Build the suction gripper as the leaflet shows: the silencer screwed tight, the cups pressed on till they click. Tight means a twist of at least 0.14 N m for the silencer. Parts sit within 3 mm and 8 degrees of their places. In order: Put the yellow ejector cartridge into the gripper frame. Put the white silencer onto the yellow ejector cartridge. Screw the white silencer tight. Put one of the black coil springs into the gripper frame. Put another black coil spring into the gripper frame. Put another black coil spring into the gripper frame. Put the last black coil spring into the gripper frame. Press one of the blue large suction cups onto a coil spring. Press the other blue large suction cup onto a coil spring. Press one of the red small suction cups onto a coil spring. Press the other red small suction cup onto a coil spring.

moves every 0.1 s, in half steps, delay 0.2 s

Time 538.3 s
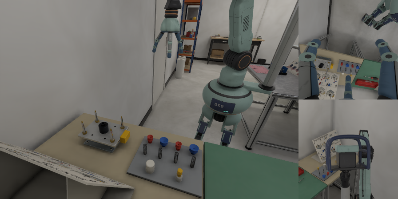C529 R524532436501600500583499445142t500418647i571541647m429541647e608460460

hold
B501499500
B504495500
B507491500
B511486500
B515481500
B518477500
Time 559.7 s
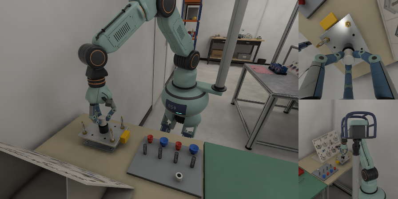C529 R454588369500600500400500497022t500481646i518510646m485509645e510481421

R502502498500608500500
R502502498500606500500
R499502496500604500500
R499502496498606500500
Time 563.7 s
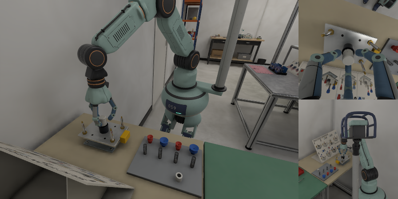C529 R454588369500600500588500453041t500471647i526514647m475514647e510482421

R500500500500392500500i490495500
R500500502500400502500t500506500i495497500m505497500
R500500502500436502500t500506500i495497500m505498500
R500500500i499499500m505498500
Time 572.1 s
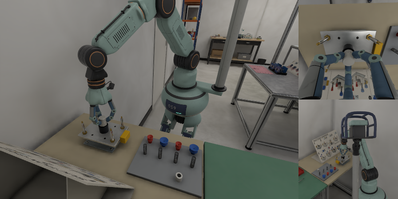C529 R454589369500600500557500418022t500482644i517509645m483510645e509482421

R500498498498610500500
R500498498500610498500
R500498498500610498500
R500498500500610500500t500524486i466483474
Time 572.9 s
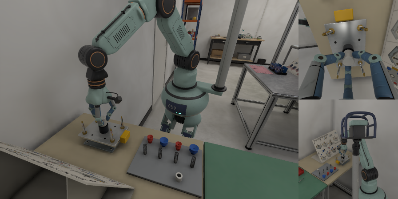C529 R454589369500600500412500452022t500482644i517509645m483509645e510482421

R500498500498612500500
R498498500498610500500
R498498500498610498500
R500498500498610498500
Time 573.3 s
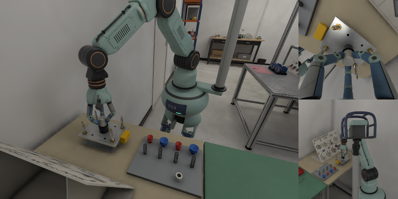C529 R454589369500600500405500532022t500482644i517509645m483509645e510482421

R500498500500610500500
R500498500500608500500
R500498500500610500500
R500498500498610500500t500519490i473487482m526485482
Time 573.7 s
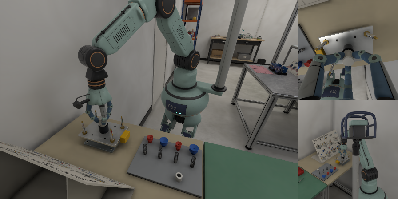C529 R454589369500600500460500592022t500482644i517510645m483509645e509482421

R500498500498610500500t500507497i490495495m510495495
R500498500500602500500t500499500i501500500m499500500
R500498500500564500500t500497500i502501500m498501500
Rt500496500i503502500m497502500
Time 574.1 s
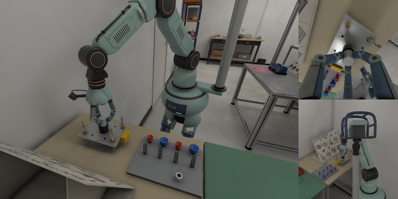C529 R454589369500600500540500592023t500481645i518510645m483510645e510482421

hold
R500500500500500500500t500499500m498501500
R500500500500492500500t500498501i503502501m497501501
R500500500500454500500t500496501i503502501m497502501
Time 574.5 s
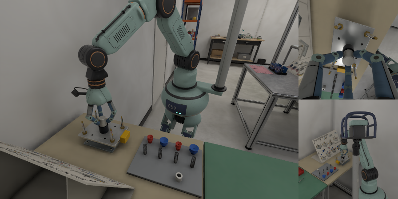C529 R454589369499600500557500582031t500477645i521512645m480512645e510482421

R500500500500412500500t500496501i503502501m497502501
R500500500502394500500t500496501
R500500500502390500500m498501501
R500500500500392500500
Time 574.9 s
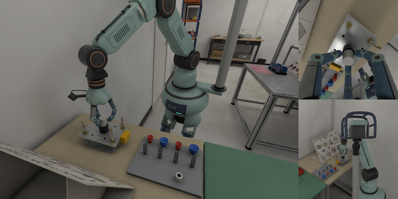C529 R454589369500600500515500599038t500473646i524514646m477513646e510482421

R500500500500390500500i501501500
R500500502500390500500
R500500500500390500500
R500500500500392502500
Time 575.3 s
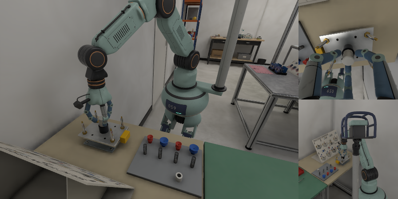C529 R454589369500600500437500578041t500471646i525514646m475514647e509482421

R500500500500390502500
R500500500502392500500
R500500500502390500500
R500500500500390500500
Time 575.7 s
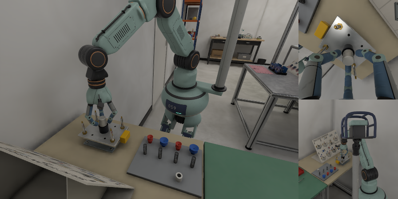C529 R454589369500600500400500506041t500471646i525515646m475514647e510482421

R500500500500390500500
R500500500502392502500
R500500500502392502500t500505500i496497500m506497500
R500500500500392500500t500511500i490494500m511494500
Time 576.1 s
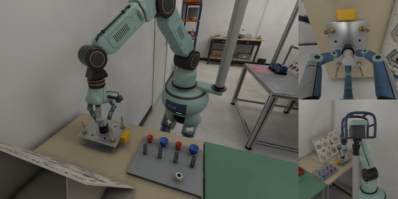C529 R454589369500600500429500430041t500471646i525515646m475514647e509482421

R500500500500400500500t500511500m511494499
R500500500500438500500t500505500i491495500m505497499
R500500500500478500500t500501499i499499499
Rt500513493i485490491m518491490
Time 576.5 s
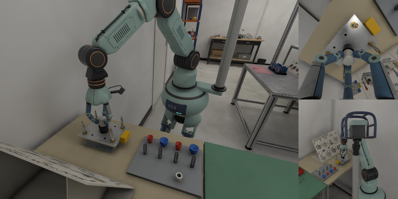C529 R454589369500600500496500400026t500479647i518511647m482510648e510482421

Rt500524487i473483480m531484479
R500500500500506500500
R500500500500540500500
R500498500500578500500
